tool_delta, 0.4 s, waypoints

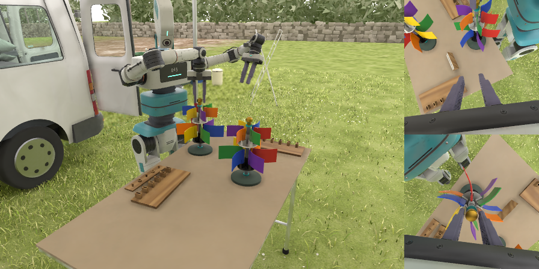R -17 437 1572, 0 100 0, 100 0 2, 37. L 256 368 1746, -31 91 -28, -68 -1 73, 38. Base. Camera 1527, 0 38 93, 100 1 0

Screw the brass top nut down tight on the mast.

R500500500500500400500 L500500500 B500500500
